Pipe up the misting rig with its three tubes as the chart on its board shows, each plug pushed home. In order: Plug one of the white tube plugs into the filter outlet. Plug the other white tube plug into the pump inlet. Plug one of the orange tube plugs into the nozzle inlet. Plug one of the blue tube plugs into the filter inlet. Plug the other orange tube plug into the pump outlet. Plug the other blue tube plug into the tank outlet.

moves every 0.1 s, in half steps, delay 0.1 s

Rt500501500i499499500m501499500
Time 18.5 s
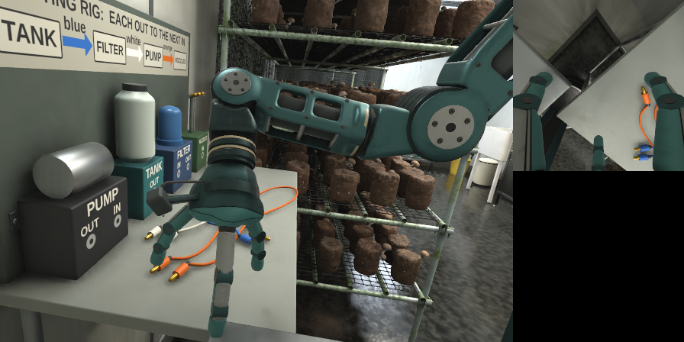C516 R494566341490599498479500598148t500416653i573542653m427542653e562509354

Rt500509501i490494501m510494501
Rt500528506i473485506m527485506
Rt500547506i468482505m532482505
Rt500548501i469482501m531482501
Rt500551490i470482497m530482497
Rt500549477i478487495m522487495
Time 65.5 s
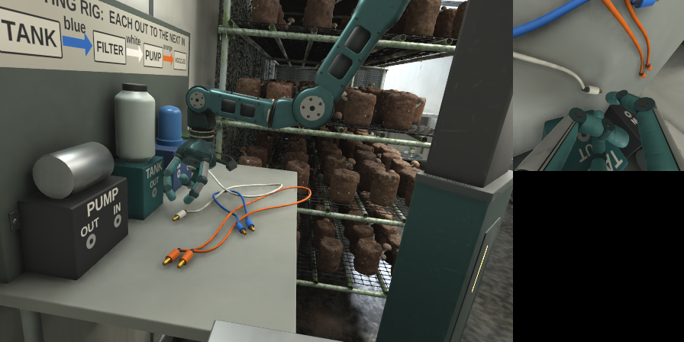C516 R465572422484578439479437425032t500530606i519511652m481511653e536514431

hold
R501512502500498500500
R501524504500494500500
R501530504500492500500
R501530504500492500500
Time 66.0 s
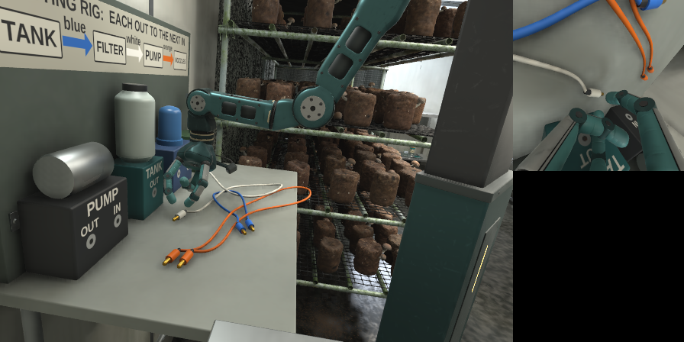C516 R466575423485578439481437425032t500530606i519511652m481511653e536514431

R501526502500494500500
R500520500500496500500
R500514500
R500510500
R500506500
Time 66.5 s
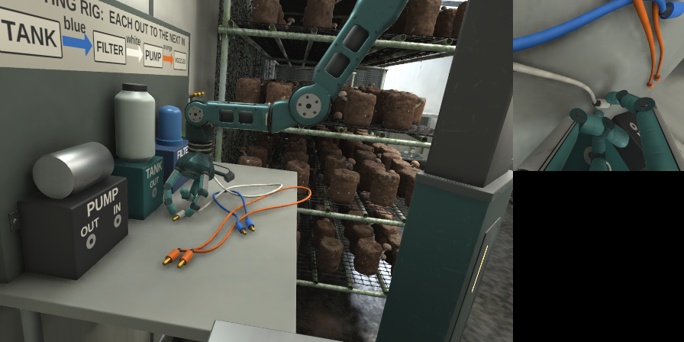C516 R466581423488578438485437424032t500530606i519511652m481511653e534513432

hold
hold
hold
Ri491495500m509495500
Ri483490496m517490496
Ri485491496
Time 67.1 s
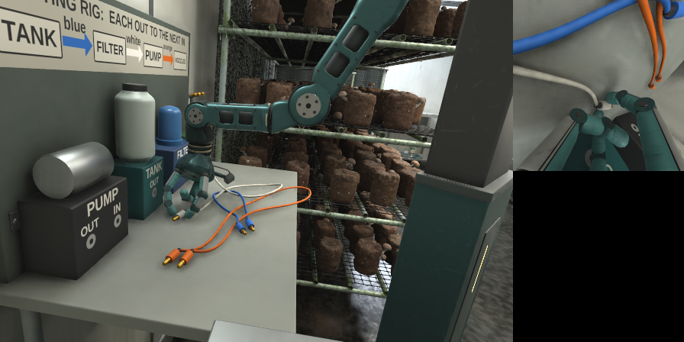C516 R466582423488578438485437424030t500530606i517510652m482510653e534513432

Ri480489491m521488490
Ri479488489m522487488
Ri479488489
hold
hold
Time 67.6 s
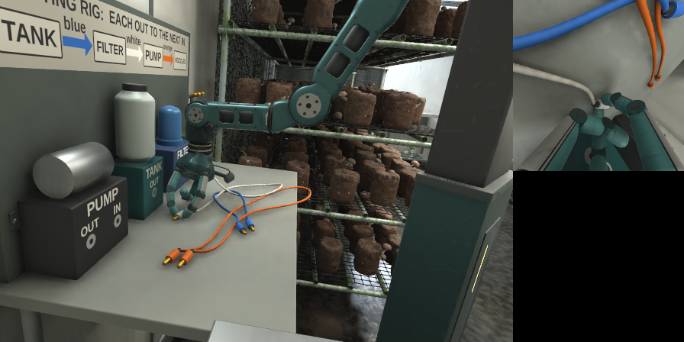C516 R466581423487578438485437424022t500530606i512507654m487508654e534512432

Ri479488488
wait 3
R503492497500504500500
R507478490499508498500
R506464465499508498500
R501460439499506498500
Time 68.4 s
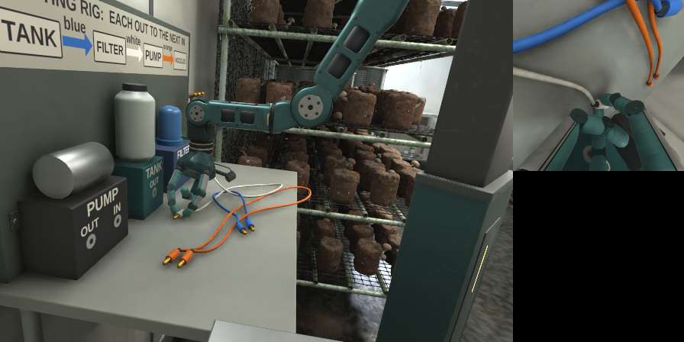C516 R466579422486577438482437425022t500530606i511506654m487508655e535513431

R497470420499504498500
R493482412499502498500
R492490409
R490492409499500498500
R490490409497502497500
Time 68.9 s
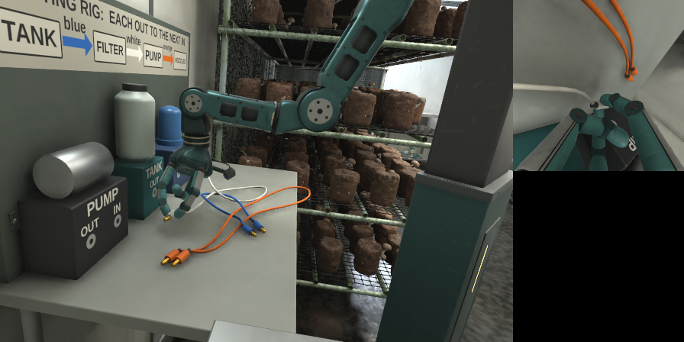C516 R466572403485578439479437425022t500530606i510506654m486508655e537514424

R488490410
R486490410498504499500
R481490412499508498500
R478490411499512498500
R475490415498514499500
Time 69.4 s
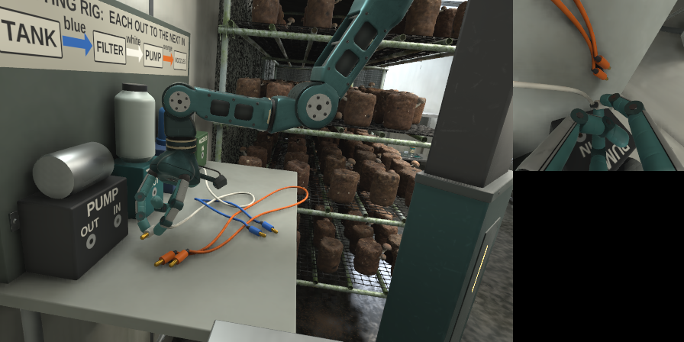C516 R462570379485578439475437426022t500530606i510506654m486508655e531511416

R479492433498516499500
R484492453499514498500
R491496476499510498500
R496496493
hold
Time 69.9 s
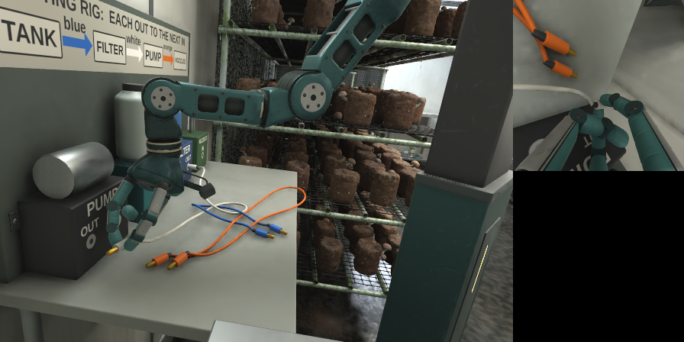C516 R457568364478578441465437431022t500530606i510506654m486508655e526507408

hold
hold
hold
hold
R501500502500508500500
R501500504501516502500
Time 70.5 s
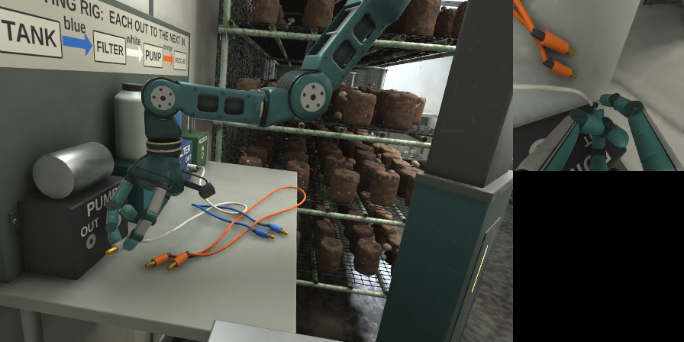C516 R457568364478577441465437431022t500530606i510506654m486508655e526507408

R502500506502526501500
R502498508502532501500
R501496512502536499500
R502498514500538500500
R502496514501538502500
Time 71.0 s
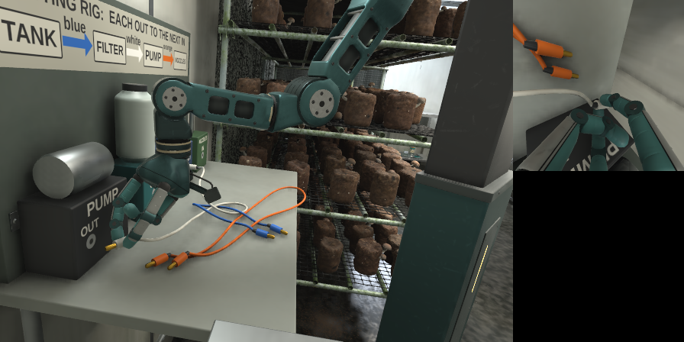C516 R457568366465578448450438440022t500530606i510506654m486508655e530510409

R503498516502538501500
R503496516502536499500
R504496515502536499500
R505494517501536502500
R506496519501538502500
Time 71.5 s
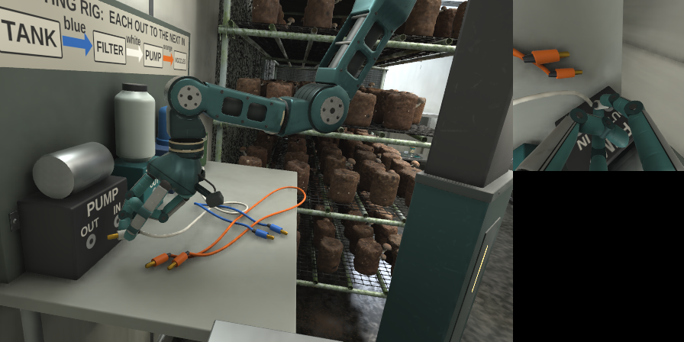C516 R457567371449578464433438459022t500530606i510506654m486508655e536512410

R506496521502538499500
R507494523502538499500
R505494526502536499500
R506494527502536499500
R505492530502538499500
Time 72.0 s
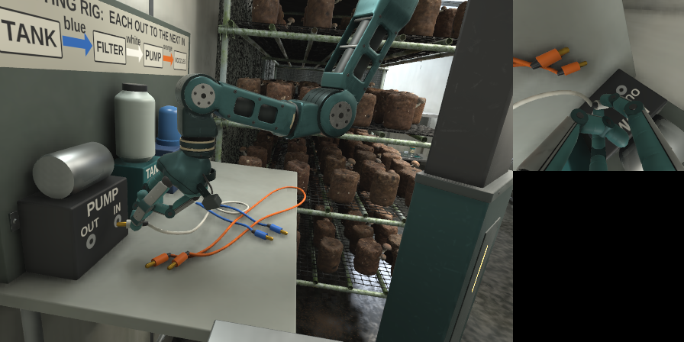C516 R459566377440578484424438482022t500530606i510506654m486508655e540514410

R506492534502538499500
R505492532502532499500
R504492528502528499500
R502494522502522499500
R503496516500516500500
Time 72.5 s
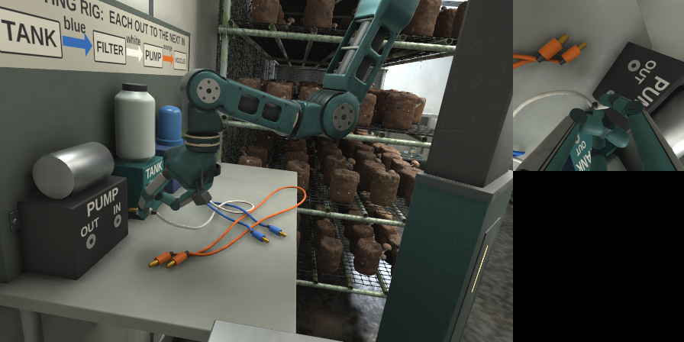C516 R460564385439579504421438505022t500530606i510506654m486508655e541515411

R500498508500508500500
hold
hold
hold
R498510494499500498500
R494520487499502498500
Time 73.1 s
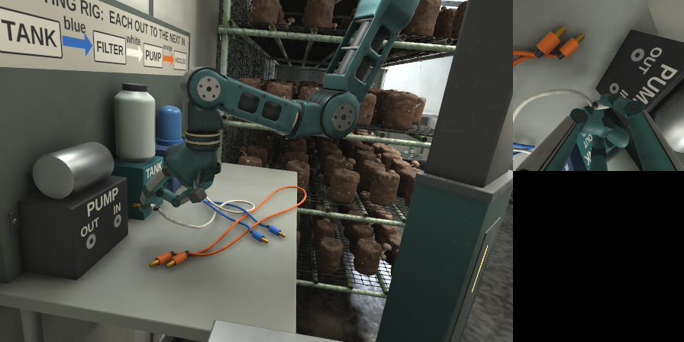C516 R460563387439579509422438511022t500530606i510506654m486508655e541515411

R491524484499504496500
R489522484
R486518487499502496500
R485516492
R484508496499502498500
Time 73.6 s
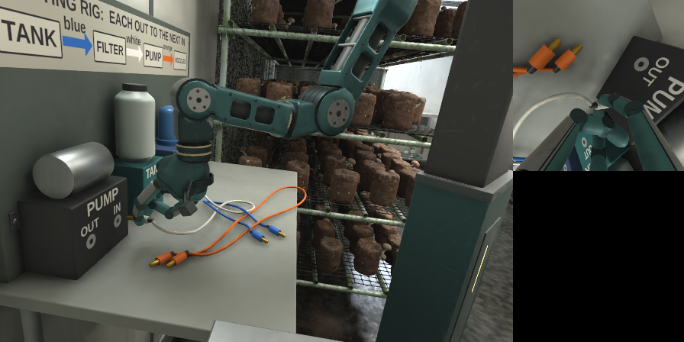C516 R457569384441580510421441513022t500530606i510506654m486508655e537513409

R485504498
R485502500
R488500501
R490500501
R492498500
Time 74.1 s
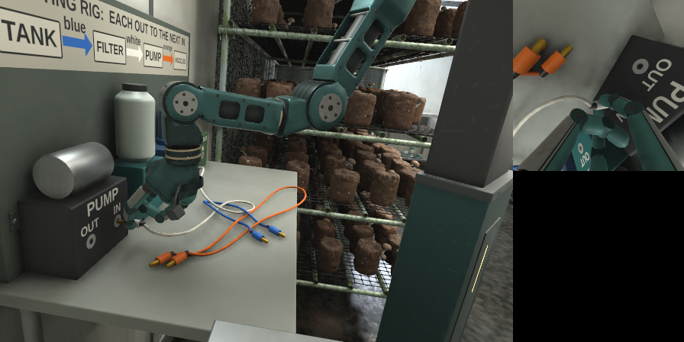C516 R454570384442581510420441514022t500530606i509505654m485508656e533511408

hold
hold
R498500499
hold
hold
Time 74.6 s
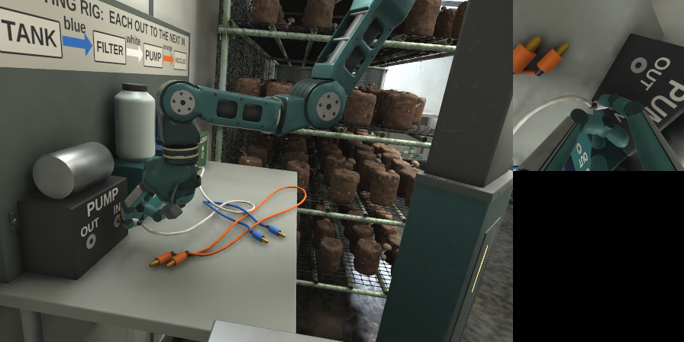C516 R453570384442581510420441514022t500530606i509505654m485509656e532510407

R492500500
R486498502
R484498501
R482498501
R482500501
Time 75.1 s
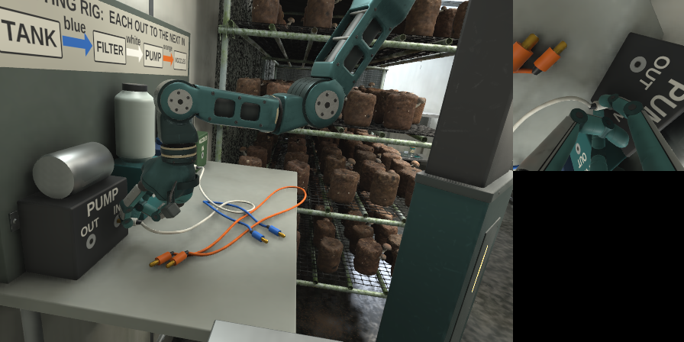C516 R452570384443581510420442514021t500530606i509505653m485509656e531510407

R487500500
R494500500
R498500499
hold
hold
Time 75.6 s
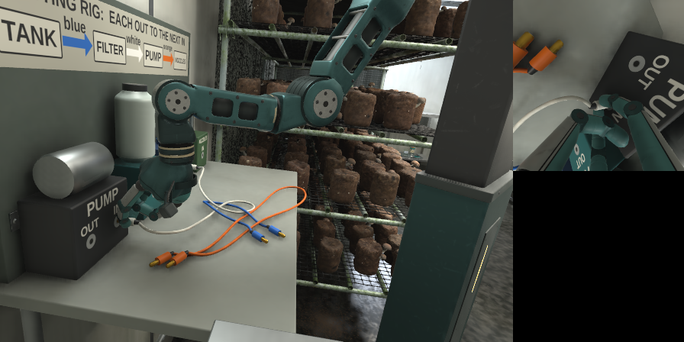C516 R451570384442581510420441514021t500530606i509505653m485509656e530509407

Ri500500498m502499498
Ri514508499m496502500
Rm495503500
R498502501499500498500i515508499
Ri503502501m499501500
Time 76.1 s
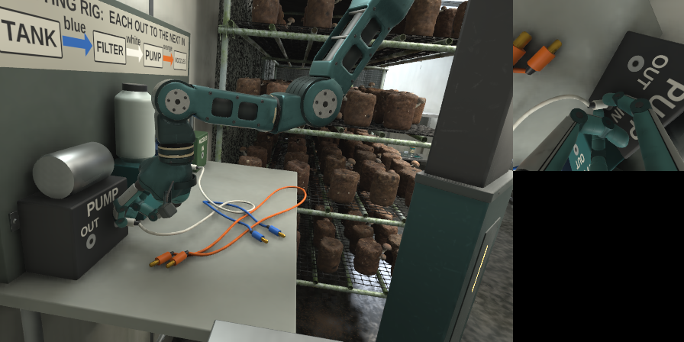C516 R451570384442581510420441514030t500530606i517510652m482510656e530509407

Ri498499501m501499499
Rm501499498
Ri497498500m501499498
Rm500500498
hold
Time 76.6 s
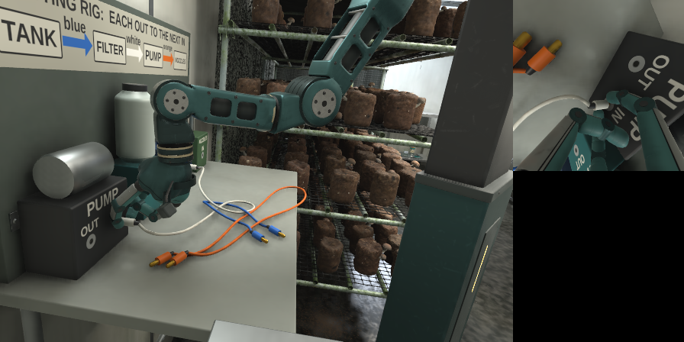C516 R451570384443581510420442514032t500530606i520511653m482511654e530509407

hold
R513502501500496500500
R523504500500490500500
R525506501500490500500
R519504501
